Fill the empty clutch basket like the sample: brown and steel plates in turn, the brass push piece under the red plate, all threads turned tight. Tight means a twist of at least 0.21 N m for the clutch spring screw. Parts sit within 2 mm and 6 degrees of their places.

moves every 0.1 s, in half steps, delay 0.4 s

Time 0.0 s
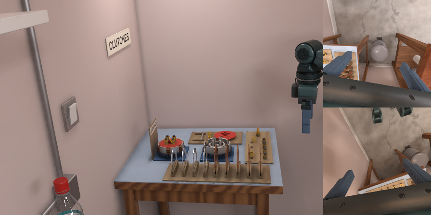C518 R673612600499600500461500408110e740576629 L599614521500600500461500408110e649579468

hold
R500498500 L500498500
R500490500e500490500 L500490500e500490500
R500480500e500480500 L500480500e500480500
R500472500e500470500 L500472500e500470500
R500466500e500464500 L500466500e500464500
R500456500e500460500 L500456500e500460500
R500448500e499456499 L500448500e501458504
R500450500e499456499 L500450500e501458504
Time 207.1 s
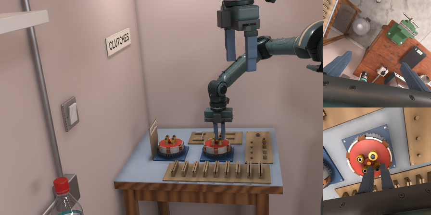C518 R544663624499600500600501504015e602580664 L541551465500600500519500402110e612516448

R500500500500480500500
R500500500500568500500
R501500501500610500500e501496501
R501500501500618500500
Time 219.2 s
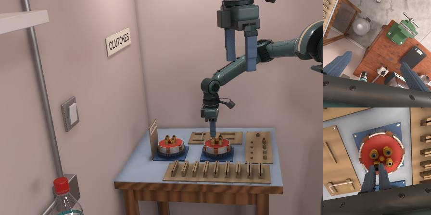C518 R539662633499600500447499415008e603583664 L541551465500600500518500402110e612516448

R500500500500618500500
R500500500500618500500
R500500500500602500510
R500498500500520500507
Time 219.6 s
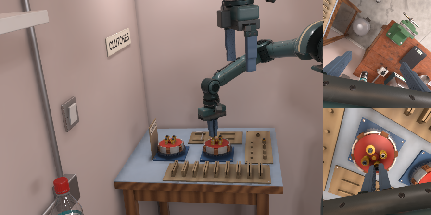C518 R539663633499600500401499487008e603584664 L541551465500600500518500402110e612516448

R500496500500432500500
R500498500500390500500
R500500500500382500500e497494500
R500500500500380500500
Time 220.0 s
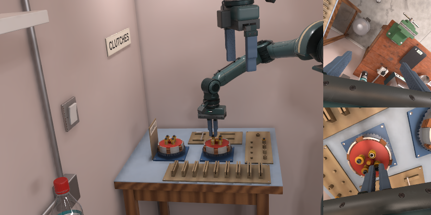C518 R539662633499600500403499525015e604584664 L541551465500600500519500402110e612516448

R499500501500382500500
R500500500500382500500
R500500500500382500500
R500500500500382500500
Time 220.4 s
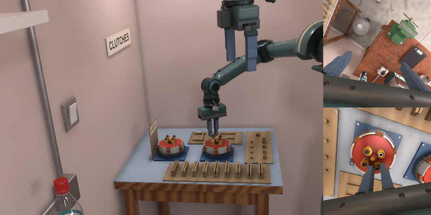C518 R539662633499600500413499451015e603584664 L541551465500600500518500402110e612516448

R500500500500382500500
R500500500500382500500
R500500500500382500500e499490501
R500500500500380500500
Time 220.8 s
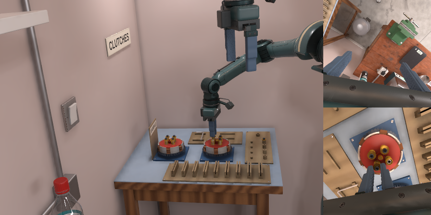C518 R539662633499600500483499401015e603584664 L541551465500600500519500402110e612516448

R500500500500380500500
R500500500500382500500
R500500500500382500500
R500500500500380500500
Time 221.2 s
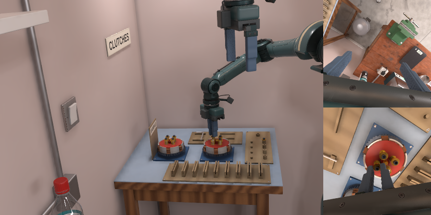C518 R538662633499600500566501425015e603583664 L541551465500600500519500402110e612516448

R500500500500382500500
R500500500500382500500
R500500500500384500500
R500500500500382500500
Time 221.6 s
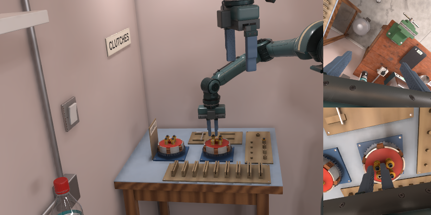C518 R539662633499600500600501505015e603583664 L541551465500600500519500402110e612516448

R500500500500382500500
R500502500500384500500
R500502500500398500484
R500502500500480500500e497494500
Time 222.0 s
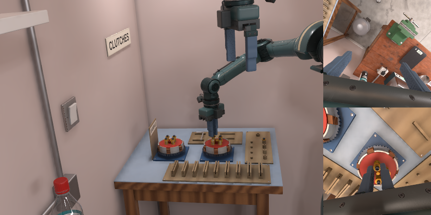C518 R539662633499600500550501587015e603583664 L541551465500600500519500402110e612516448

R500500500500568500500
R500500500500612500500
R500500500500618500500
R500500500500618500500
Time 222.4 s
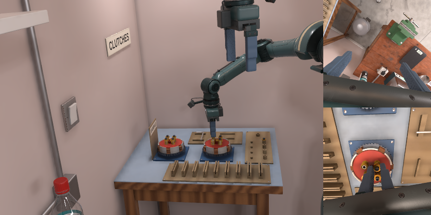C518 R539662633499600500514500599009e603583664 L541551465500600500519500402110e612516448

R500500500500618500500
R500500500501618501500
R500500500501618501500
R500500500500618500500
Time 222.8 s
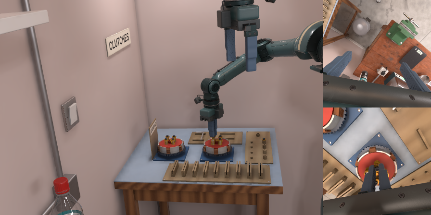C518 R539662633499600500579501561008e603583664 L541551465500600500519500402110e612516448

R500500500500620500500e497494500
R500500500500618500500
R500500500500618500500
R500500500500618500500
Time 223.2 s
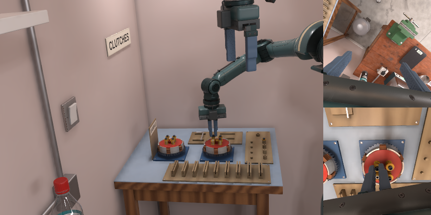C518 R539662633499600500594501466008e603584664 L541551465500600500519500402110e612516448

R500500500500618500500
R500500500500618500500
R499500501500618500500
R499500501500618500500
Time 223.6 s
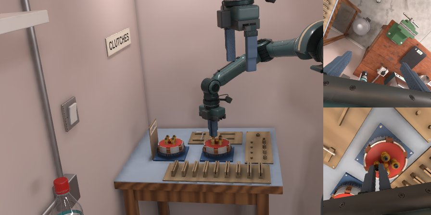C518 R539663633499600500543500410008e603583664 L541551465500600500519500402110e612516448

R499500501501620501500
R499500501501620501500
R499500501500616500500
R499500501500618500500e497496500
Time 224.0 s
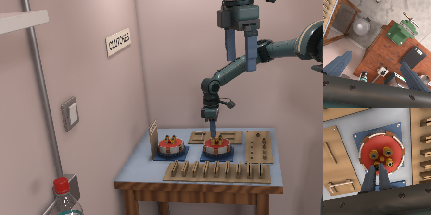C518 R539663633499600500458499409008e603584664 L541551465500600500519500402110e612516448

R499500501500618500500
R499500501500618500500
R499500501500610500500
R500500500501570499500
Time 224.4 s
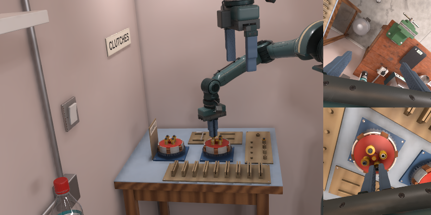C518 R539663633499600500401499488008e603584664 L541551465500600500519500402110e612516448

hold
R501500501500504500500
hold
hold
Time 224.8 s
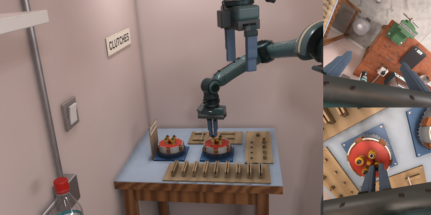C518 R539663633499600500412499548008e603584664 L541551465500600500519500402110e612516448

R500500500501450501510
R500498500501400501507
R500498500500382500500
R500500500500382500500
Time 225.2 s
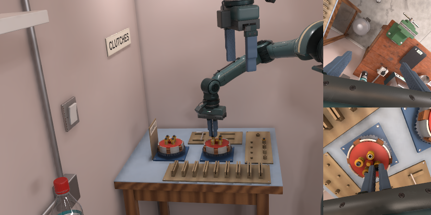C518 R539663633499600499411499545008e603584664 L541551465500600500519500402110e612516448

R500500500500384500500
R500500500500382500500e497494500
R500500500500382500500
R499500501500382500500
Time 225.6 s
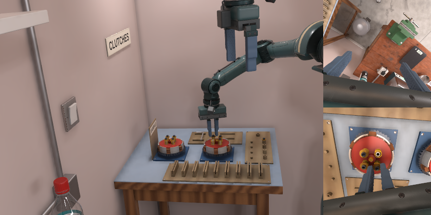C518 R539662633498600500408498460015e604584664 L541551465500600500518500402110e612516448

R500500500500382500500
R500500500500382500500
R500500500500382500500
R500500500500382500500
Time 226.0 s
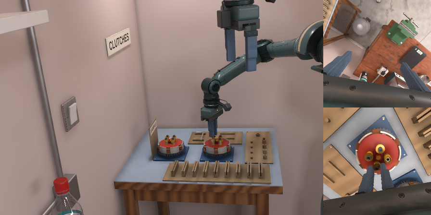C518 R539662633498600500462499407015e603584664 L541551465500600500519500402110e612516448

R501500499500382500500
R500500500500382500500
R500500500500382500500e497492500
R500500500500382500500
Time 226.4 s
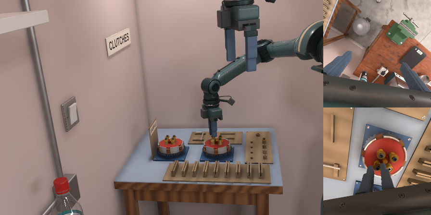C518 R539662633499600499558500418015e603584664 L541551465500600500519500402110e612516448

R500498500500382500500
R500500500500382500500
R500500500500382500500
R500500500500382500500
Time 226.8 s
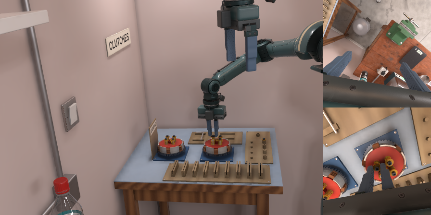C518 R539662633499600499599501483015e603583664 L541551465500600500518500402110e612516448

R500500500500382500500
R500500500500382500500
R500502500500380500500
R500502500499400501484
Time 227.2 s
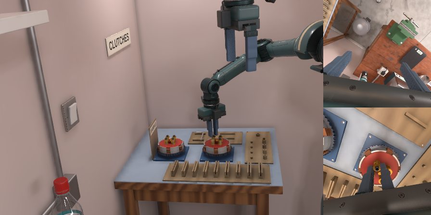C518 R539662633499600500575501566015e603583664 L541551465500600500519500402110e612516448

R500502500499482501500
R500502500500570500500e497494500
R500502500500610500500
R500502500500618500500
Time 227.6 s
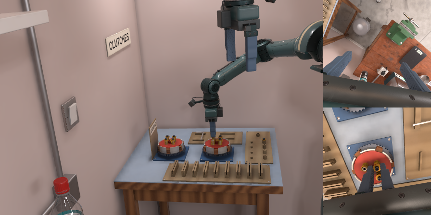C518 R539663633499600500501500600011e603583664 L541551465500600500519500402110e612516448

R500502500500618500500
R500502500500618500500
R500502500500618500500
R500502500500616500500
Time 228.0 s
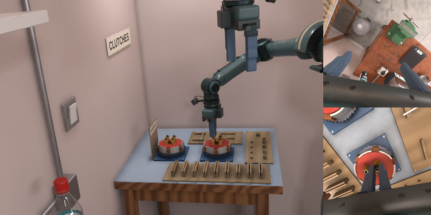C518 R539663633499600500564501577008e603582664 L541551465500600500519500402110e612516448

R500502500500618500500
R500502500500620500500
R500502500500616500500
R500502500500618500500
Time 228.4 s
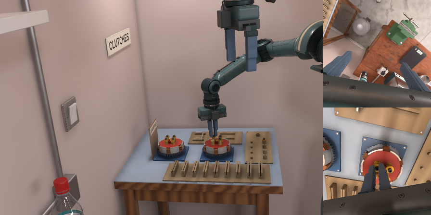C518 R539663633498600500599502488008e603583664 L541551465500600500519500402110e612516448

R500502500500618500500e497496500
R500502500500618500500
R500502500500618500500
R500502500500618500500
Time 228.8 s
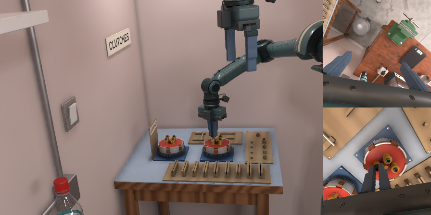C518 R539663633498600500562501422008e603584664 L541551465500600500519500402110e612516448

R499502501500618500500
R499502501500618500500
R499502501500620500500
R499502501500618500500
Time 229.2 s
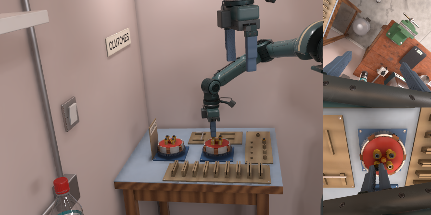C518 R539663633499600500478500402008e603584664 L541551465500600500519500402110e612516448

R499502501500618500500
R499502501501618501500e497494500
R499502501501618501500
R499502501500602500510
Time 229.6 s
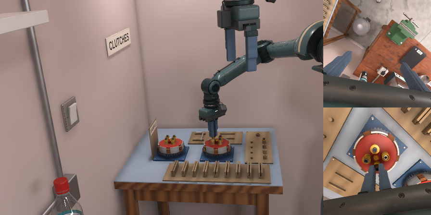C518 R539663633499600500406499466008e603585664 L541551465500600500519500402110e612516448

R500500500500518500507
R500500500500430500500
R500498500500390500500
R500498500500382500500
